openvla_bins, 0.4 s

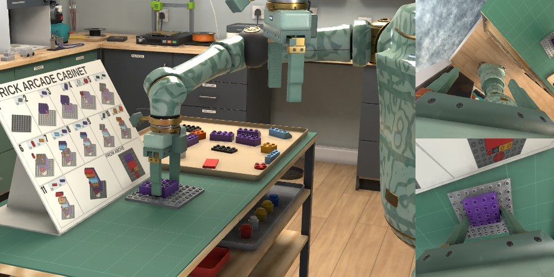R -91 99 1497, -1 97 24, 42 -21 88, 70. L 119 -81 1086, -1 97 25, -15 -25 96, 110. Base. Camera 499, 1 -97 -25

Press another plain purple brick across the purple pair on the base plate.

138 99 140 128 128 128 163 128 128 128 128 128 128 255 128 128 128
